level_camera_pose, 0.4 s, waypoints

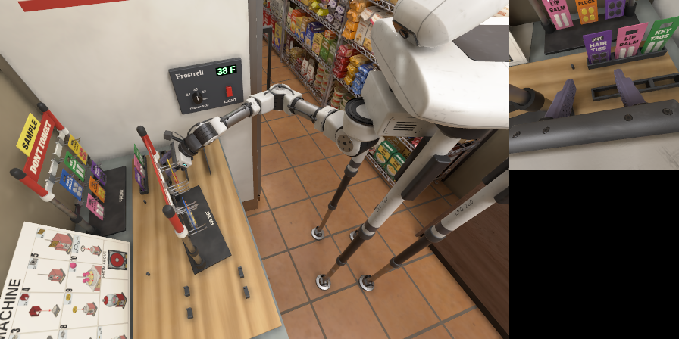R -352 682 558, -79 58 -20, -30 -8 95, 60. Base. Camera 1683, -1 78 63, 100 1 0
R412670389421558480470492595060 B500500500

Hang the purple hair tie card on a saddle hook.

R394670389427564476468499595060
